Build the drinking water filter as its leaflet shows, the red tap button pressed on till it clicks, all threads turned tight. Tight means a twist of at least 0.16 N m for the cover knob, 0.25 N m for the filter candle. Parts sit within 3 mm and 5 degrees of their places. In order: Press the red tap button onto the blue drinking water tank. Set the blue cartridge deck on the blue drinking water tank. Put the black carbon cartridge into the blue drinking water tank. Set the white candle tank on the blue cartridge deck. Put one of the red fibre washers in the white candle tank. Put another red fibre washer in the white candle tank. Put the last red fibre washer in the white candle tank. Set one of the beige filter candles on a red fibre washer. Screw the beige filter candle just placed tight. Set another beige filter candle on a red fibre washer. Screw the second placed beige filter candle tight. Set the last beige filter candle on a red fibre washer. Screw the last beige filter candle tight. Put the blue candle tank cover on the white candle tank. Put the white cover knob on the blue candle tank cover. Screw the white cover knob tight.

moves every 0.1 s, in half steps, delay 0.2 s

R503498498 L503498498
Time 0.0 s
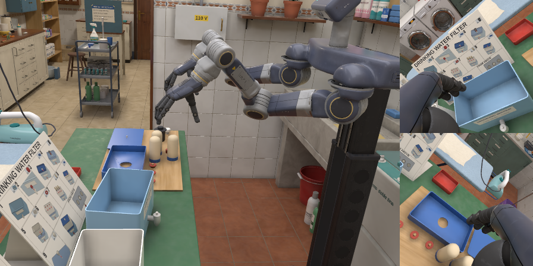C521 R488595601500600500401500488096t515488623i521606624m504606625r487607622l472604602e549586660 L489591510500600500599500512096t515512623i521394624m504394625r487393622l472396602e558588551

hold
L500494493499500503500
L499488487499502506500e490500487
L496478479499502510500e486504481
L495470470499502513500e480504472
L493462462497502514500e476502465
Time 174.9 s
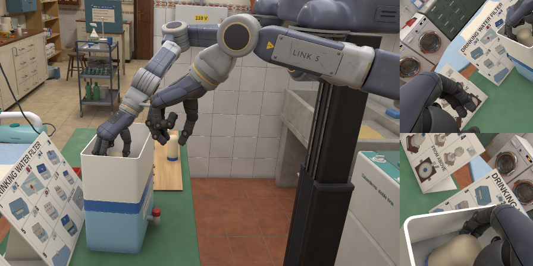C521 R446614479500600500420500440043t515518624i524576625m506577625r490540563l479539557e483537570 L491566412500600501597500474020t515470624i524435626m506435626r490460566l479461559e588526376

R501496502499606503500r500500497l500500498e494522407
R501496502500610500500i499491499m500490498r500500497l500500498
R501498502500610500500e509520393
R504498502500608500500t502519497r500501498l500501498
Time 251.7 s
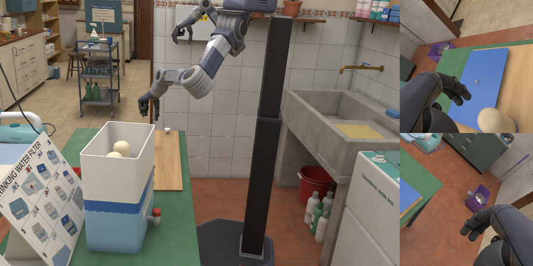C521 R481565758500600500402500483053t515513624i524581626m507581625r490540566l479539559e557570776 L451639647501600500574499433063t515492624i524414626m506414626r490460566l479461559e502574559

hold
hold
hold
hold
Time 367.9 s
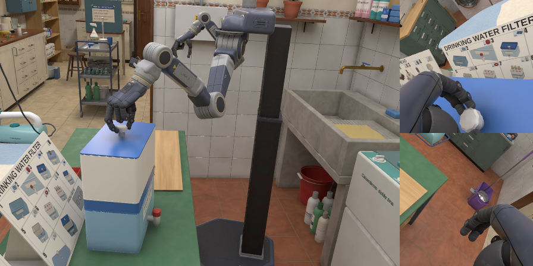C521 R481584757500600500402500483053t515513624i524581626m507581625r490540566l479539559e557589776 L447596499501600500580499561026t516474624i524433626m506433625r490460560l479460554e515592552

L504498502499564503500
hold
Lr499499499l500499499
L501498502500500500500
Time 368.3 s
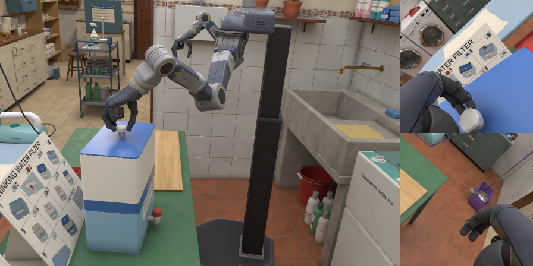C521 R481584757500600500402500483053t515513624i524581626m507581625r490540566l479539559e557589776 L447596499500600500600500495026t515474624i524433626m506433625r490458557l478459552e515583546

hold
hold
L504498502500498500500t501487497i499506498m500506498
Lt500496499i500502499m500502499
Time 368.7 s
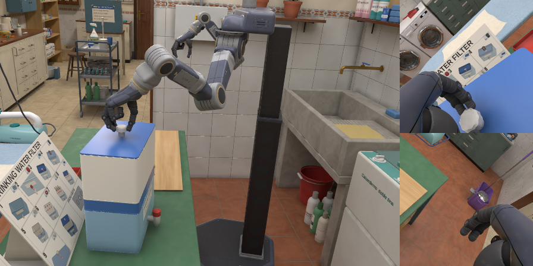C521 R481584757500600500402500483053t515513624i524581626m507581625r490540566l479539559e557589776 L447596499500600500600500495026t515474624i524433626m506433625r490458556l478458551e514582546

L503498501500494500500t500501500i500499500m500499500
L503498501500484500500t500502500i500498500m500498500
L504498502500450500500t500503500i500497500m500497500e513530513
L504500502500414500500t500504500i500496500m500496500
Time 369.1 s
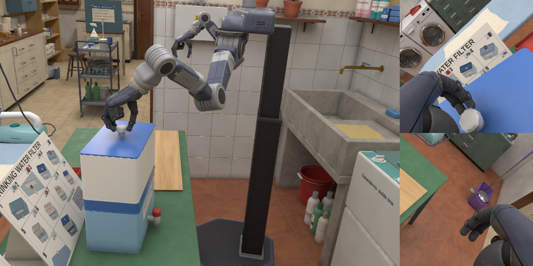C521 R481584757500600500402500483053t515513624i524581626m507581625r490540566l479539559e557589776 L447596499500600500600500499030t515476624i525432625m506431625r490458556l478458551e514583547

L503498501500398500500i499495500m500496500r500500503l501502503
L501496502500394500500i499497500r500501504l500501503
L499498503500394500500r500500505l501502505
L501500502499394498500r500500504l500501503
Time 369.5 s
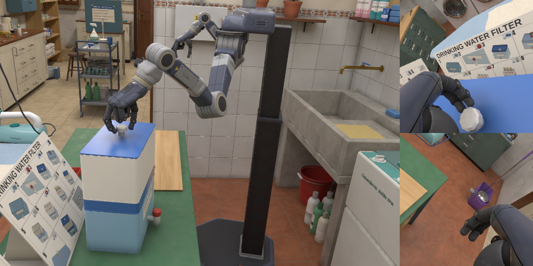C521 R481584757500600500401500483053t515513624i524581626m507581625r490540566l479539559e557589776 L448596499500600501581500559038t514480624i524427625m506427625r490458558l478459553e516591551

L502498499499392498500r500500503l500500503e450484507
L502498499499392498500r500500502l500500502
L503498501502392499500r500500502
L501498502502400499500t501496500i500504500m500505500r500501503l501501502
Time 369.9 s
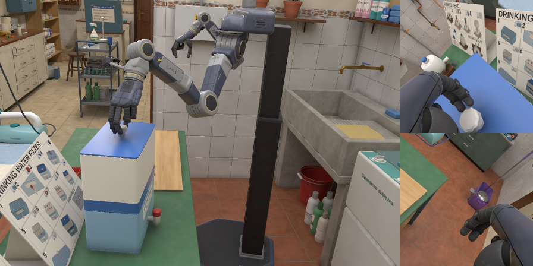C521 R481584757500600500402500483053t515513624i524581626m507581625r490540566l479539559e557589776 L447596499499600500513500599039t514480624i524426625m506426625r490458563l478460557e508592555

L501496502499438498500t501492500i500508500m500508500
L503496501499478498500t501495499i500503499m500503499r500501501
Lt501490498i499504499m500504498r500500497l500499498
L506498501502508499500t501484496i499506498m500507497l501500497
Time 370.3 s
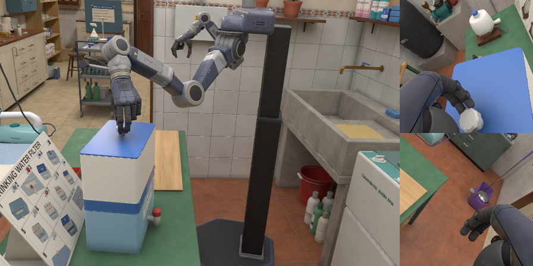C521 R481584757500600500402500483053t515513624i524581626m507581625r490540566l479539559e557589776 L447596499499600500456500590030t515476624i524431626m506431626r490459566l479461559e495584557

L504498502500548500500r500500497l501500497e535522492
L503498501500588500500t501485496i499508498m499508497r500500497l501499498
L506498501500606500500t500485496l501500498
L506498501500610500500m500508498r500500497l500500498
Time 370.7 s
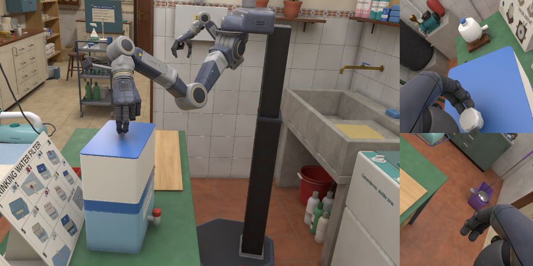C521 R481584757500600500402500483053t515513624i524581626m507581625r490540566l479539559e557589776 L447596499500600500479500598027t516474624i523431625m506431625r490459562l479461556e498586556

L503498501498610501500t499485496l500500498e556518488
L501498502499610503500r500499497l500500498
L503498501501610502500
L502498499501610502500t499485496r500499498l500499498
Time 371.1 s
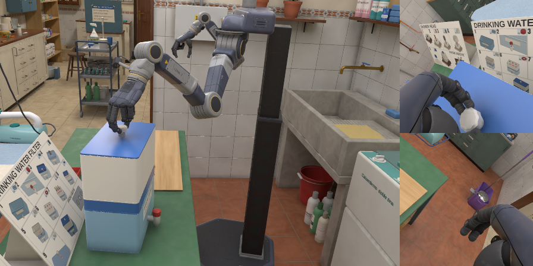C521 R481584757500600500402500483053t515513624i524581626m507581625r490540566l479539559e557589776 L448596500501600500557500582027t516474624i523431625m506432625r490459559l479460554e512593554

L502498499501610502500
L503498501499604503500
L501498502500564504500t498485496r500499499l500499499
L501496502502522503500
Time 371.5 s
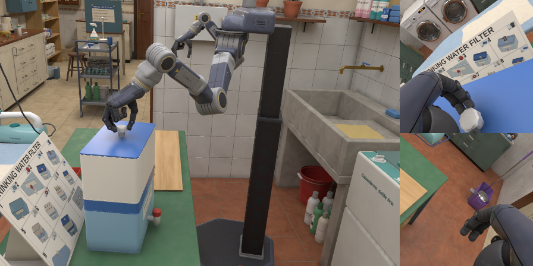C521 R481584757500600500402500483053t515513624i524581626m507581625r490540566l479539559e557589776 L448596499501600500599499514027t516474624i523432625m506432625r490458557l478459552e516587549

hold
hold
L503498501500500500500
hold
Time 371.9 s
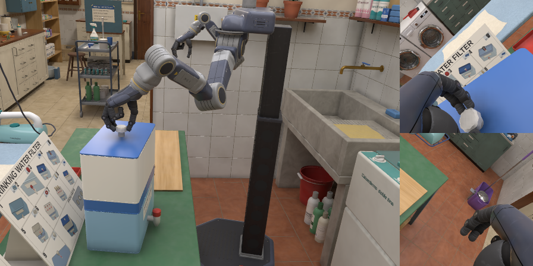C521 R481584757500600500402500483053t515513624i524581626m507581625r490540566l479539559e557589776 L447596499500600501600500495027t515474624i523432625m506432625r490458556l478458551e515582546

Lt499492499i500504500m500504499
Lt500501500i500501500m500501500
L504498502500496500500t500501500i500499500m500499500
L504498502500492500500t500502500i500497500m500497500
L503498501500470500500t500503500i500496500m500496500
L503500501500430500500
L502500503500402500500i500499500m500498500r500501502l500501501e511548529
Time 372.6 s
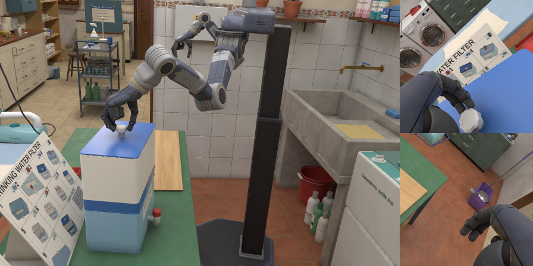C521 R481584757500600500402500483053t515513624i524581626m507581625r490540566l479539559e557589776 L447596499500600500600500498031t515476624i523430625m506430625r490458556l478458551e515583546

L500498504500394500500t500502500r500503503l501503503
L501498502500394500500i500499500r500501506l501502505
L501498502500394500500r500501504
L500498500499394498500l500500502
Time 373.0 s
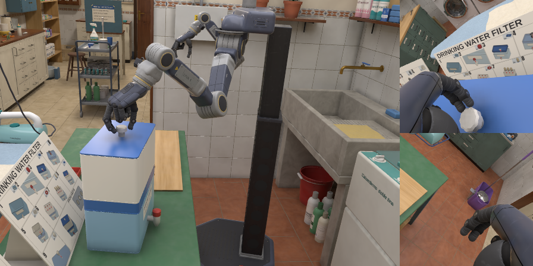C521 R481584757500600500402500483053t515513624i524581626m507581625r490540566l479539559e557589776 L448596499500600501586500551037t515479624i524427625m506427626r490458557l478459551e516592552

L502500499501394497500r500500502l500500502e445478506
L503500501502392499500r500500502
L503498501501392497500r500500502
L501496502499416498500t500492500i500508500m500505500r500500503l500500503
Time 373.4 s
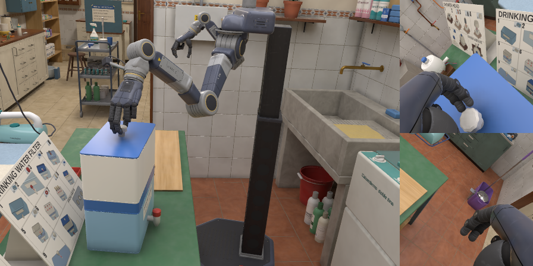C521 R481584757500600500402500483053t515513624i524581626m507581625r490540566l479539559e557589776 L447596499499600500513500599038t515480624i524426625m506426626r490460562l478461556e507591555

L501498502499460498500t500490500i500510500
L504500502502490499500t500496500i500505500m500506500
Lt500501500i500499500m500506500
L504500500500526500500t501493499i499504499m500503499r500500499l501500499e522512493
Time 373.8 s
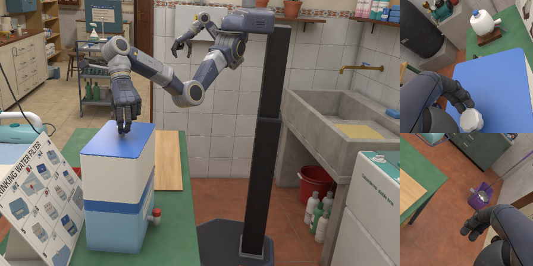C521 R481584757500600500402500483053t515513624i524581626m507581625r490540566l479539559e557589776 L447596499499600500456500590030t515475625i524431626m506430626r490460566l478461559e495584556

L503500501500570500500t501486497i499507499m500504498r500500497l501500497
L503500501500600500500t500485496i499507498
L503500501500608500500t500485496i499508498m500505498r500500497l501500497
L503500501500610500500t500484496i499509498m500507498r500500497l501500497e560524491
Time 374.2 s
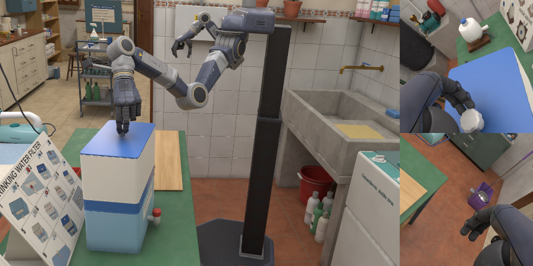C521 R481584757500600500402500483053t515513624i524581626m507581625r490540566l479539559e557589776 L447596499500600500479500598028t516475625i524432626m506432626r490460565l479461559e501587555

L503500501501610502500t500483495i499510497m500508497
L503498501501610502500r500500497l500500498
L503498501501610502500t499483495l500500498
L503498501499610503500i499510498r499500497l500499498
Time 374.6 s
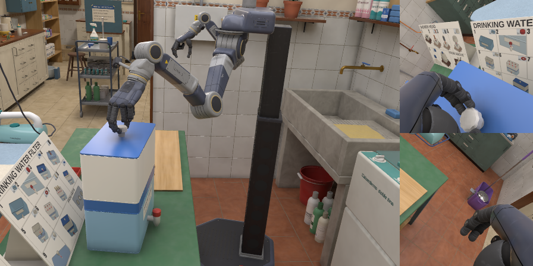C521 R481584757500600500402500483053t515513624i524581626m507581625r490540566l479539559e557589776 L447596500501600500557499582027t516474624i524432625m506432625r491460561l480461555e513593554

L503498501499610503500
L501498502501584502500
L501498502501540502500r500499499l500499499
Lt500486496i498508498m500506498
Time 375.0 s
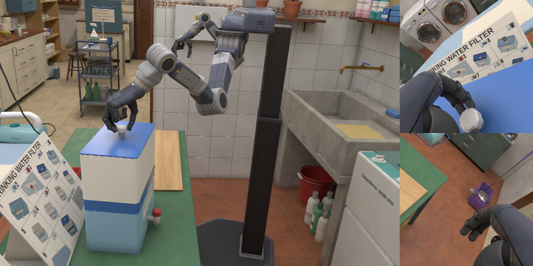C521 R481584757500600500402500483053t515513624i524581626m507581625r490540566l479539559e557589776 L448596499501600500599499512027t515474624i524432625m506432625r490460558l479460553e516586548

Lt500488497i499506498m500505498r500499499l500499499
Lr500499499l500499499
Lt500494499i500503499m500502499
L503498501500498500500t500499500i500500501m500501500r500500501l500501501
L503498501500496500500t500501500i500499500m500499500r500501501l500501501
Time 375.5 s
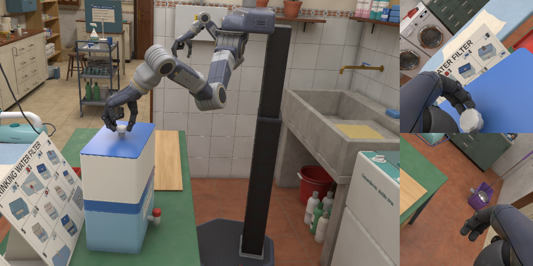C521 R481584757500600500402500483053t515513624i524581626m507581625r490540566l479539559e557589776 L447596499500600500600500495028t515474624i524432625m506432625r490459557l478458551e515582546

L503498501500494500500t500502500i500498500m500497500
L503498501500470500500t500503500i500496500m500496500e511520507
L503498501500428500500t500504500i500495500m500496500r500500502l501500502
L504500502500402500500m500498500r500500504
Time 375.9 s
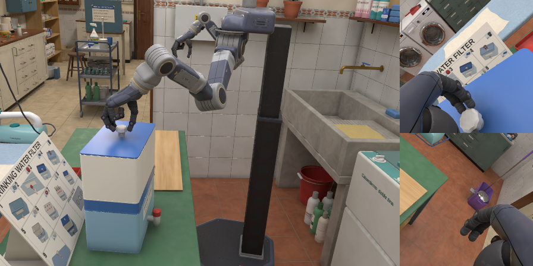C521 R481584757500600500402500483053t515513624i524581626m507581625r490540566l479539559e557589776 L447596499500600500600500501032t515477624i524430625m506429625r490460558l478459552e515583546

L502498503500394500500i499498500r500501504l501501505
L501498502500394500500i499500500r500502503l500501504
L501498502500394500500r500500502l500500503
L501498502499394498500r500500502l500500502e457490510
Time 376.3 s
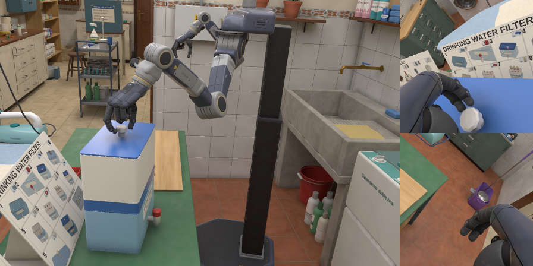C521 R481584757500600500402500483053t515513624i524581626m507581625r490540566l479539559e557589776 L447596500500600501574500567039t515480624i524426626m506426625r490460562l479460556e516592552

L500498500499394498500r500500502
L502498499499392498500r500500502
L503498501502392499500l500501501
L503498501501416497500t500491500i500509500m500509500r500499502
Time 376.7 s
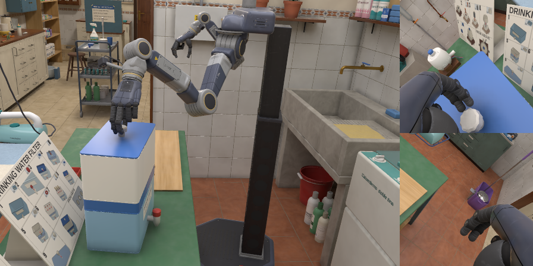C521 R481584757500600500402500483053t515513624i524581626m507581625r490540566l479539559e557589776 L447596499499600500503500600039t515480624i524426626m506426625r490461564l479460558e507591555

L504498502501460497500t501496500i500502500m500502500r500499501
L504498502t501491498i500505499m500504499r500499499l501500499
Lt501486496i499506498m500506497r500500497l501500497
L504498500500526500500t501483496i499508498m499508497e521512492
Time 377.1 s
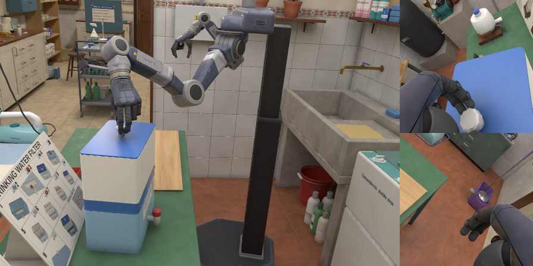C521 R481584757500600500402500483053t515513624i524581626m507581625r490540566l479539559e557589776 L447596500500600500456499590031t515476625i524430626m507430626r490460566l478461559e496584556

L503498501500570500500t501485496i499508498r500500497l501500497
L503496501500600500500i499509498r500500497
L503498501498608501500m500507498r500500497l501499498
L503498501499610503500r500500497l500500498e563524491
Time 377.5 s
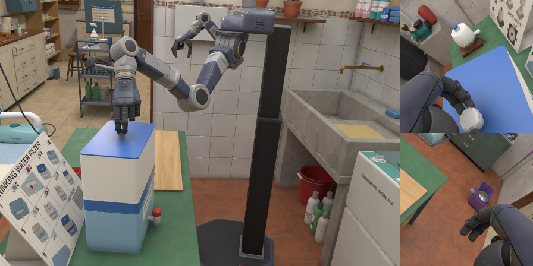C521 R481584757500600500402500483053t515513624i524581626m507581625r490540566l479539559e557589776 L447596499500600501489499599027t515473624i523431625m506431625r491460562l479461556e501587555

L503498501501610502500
L503498501500610500500r499499497l500500498
L503498501499610503500
L503498501501610502500
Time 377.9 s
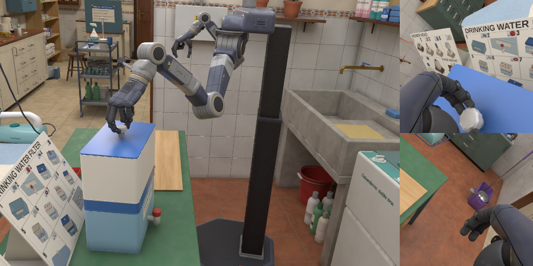C521 R481584757500600500402500483053t515513624i524581626m507581625r490540566l479539559e557589776 L447596499501600500566499575027t516473624i524431625m506432625r491460559l479461553e514593553

L503498501501610502500t500485496r500499499l500499499
L501496502500584504500
L501496502500540504500
Lr500499499l500499499
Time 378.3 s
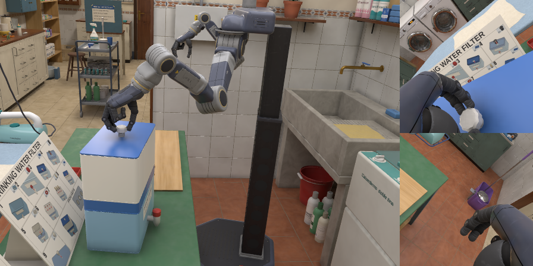C521 R481584757500600500402500483053t515513624i524581626m507581625r490540566l479539559e557589776 L448596499500600500600500504027t515473624i524431625m506432625r490459557l479460552e516585548

L502496503500500500500
hold
Lt500493498i500504499m500504499
L503496501500498500500t501500500i500499500m500501500
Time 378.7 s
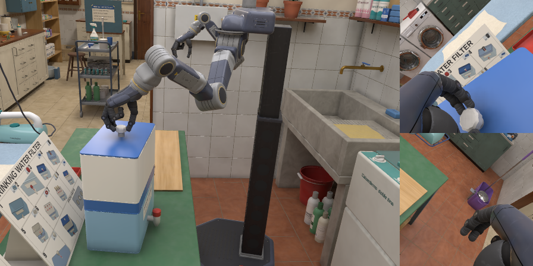C521 R481584757500600500402500483053t515513624i524581626m507581625r490540566l479539559e557589776 L447596499500600500600500495027t515473624i524431625m506432625r490458556l478459551e515582546

L503496501500496500500t500501500i500498500m500499500
L504496502500494500500t500502500i500497500m500497500
L504498502500470500500t500503500i500497500m500496500
L503500501499428498500e517542520
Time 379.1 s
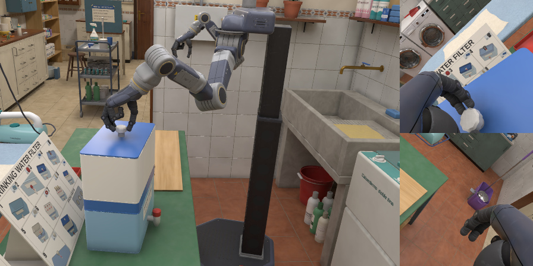C521 R481584757500600500402500483053t515513624i524581626m507581625r490540566l479539559e557589776 L447596499500600500600500497031t515476624i524430625m506430625r490458556l478459551e515582546

L504500502499402498500t500503500r500502503l500501501
L504498502500396500500r500502506l501502505
L501498502501394502500t500502500r500501505l500501504
L501498502500394500500i500499500r500500503l501501506
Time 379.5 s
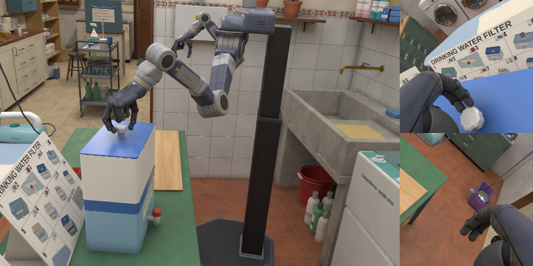C521 R481584757500600500402500483053t515513624i524581626m507581625r490540566l479539559e557589776 L448596499500600500586500551037t515479624i524427625m506427625r490459558l478460552e518590550

L500498500499394498500r500500502
L500500500501394497500r500500502l500500504e445476506
L501498502502394499500r500500502
L503498501500394500500r500500502l500500501
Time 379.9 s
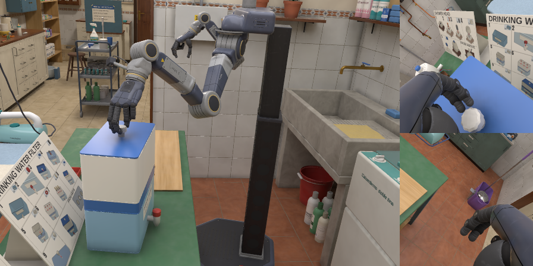C521 R481584757500600500402500483053t515513624i524581626m507581625r490540566l479539559e557589776 L447596499499600500523500597039t515480624i524426625m506427625r490460563l479461558e510592554

L503498501499416498500t500492500i500508500m500508500r500500502
L504498502501458497500t500498500i500501500m500501500
Lt501493499i500504499m500503499r500500499l500500499
Lt501488497i499504499m500504498r500500497l501500497
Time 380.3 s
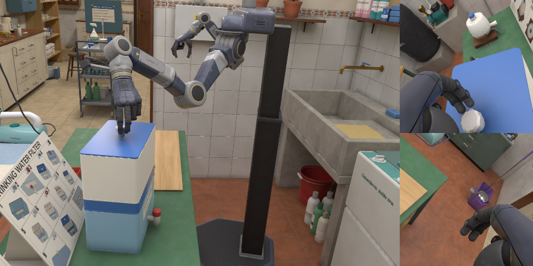C521 R481584757500600500402500483053t515513624i524581626m507581625r490540566l479539559e557589776 L447596499499600500458500591032t515477624i524430625m506431625r490460565l479461560e497584556

L503498501500526500500t501483496i499508498m500508497
L503500501500570500500m500507498r500500497l501499497e550534490
L503498501500600500500i499508498r500500497
L503498501500608500500r500500497l500500498
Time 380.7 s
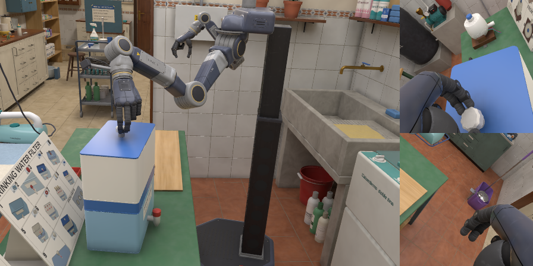C521 R481584757500600500402500483053t515513624i524581626m507581625r490540566l479539559e557589776 L447596500500600500470500595027t516473623i524430625m506432624r490460563l479461557e497585556

L503500501500610500500r500500497l500500498
L503500501501610502500l500500498e552510489
L501498502501610502500r500499498l500499498
L501498502499610503500
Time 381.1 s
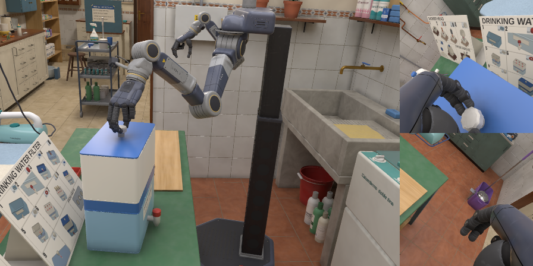C521 R481584757500600500402500483053t515513624i524581626m507581625r490540566l479539559e557589776 L448596499501600500549499587027t516473624i523431625m506432624r491460559l479460554e511592554

L501500502499610503500
L501500502501608502500r499499499l500499498
L501498502501584502500
L502498503499540503500
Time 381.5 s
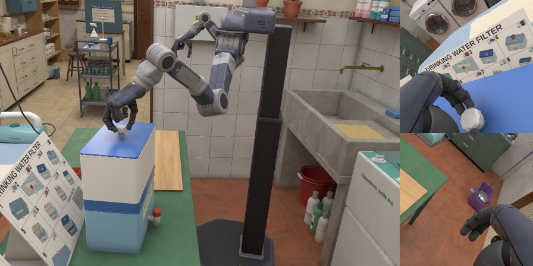C521 R481584757500600500402500483053t515513624i524581626m507581625r490540566l479539559e557589776 L447596499501600500597499523027t515473624i523431625m506432624r491459558l479459552e517588549

Lr500499499
hold
hold
Lt501493498i500504499m500503499
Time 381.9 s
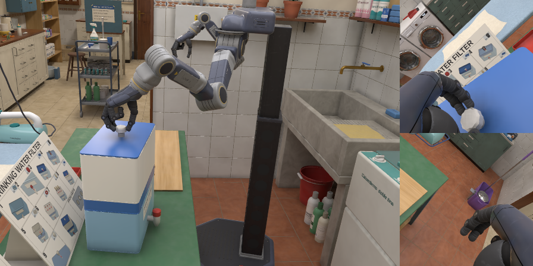C521 R481584757500600500402500483053t515513624i524581626m507581625r490540566l479539559e557589776 L447596499500600500600500495027t515473624i523431625m506432624r490458556l478458551e516582546

L504498502500496500500t501500500i500501500m500501500
L504498502500494500500t500501500i500498500m500499500
L504498502500484500500t500502500i500497500m500497500
L504498502500450500500t500502500i500497500m500497500
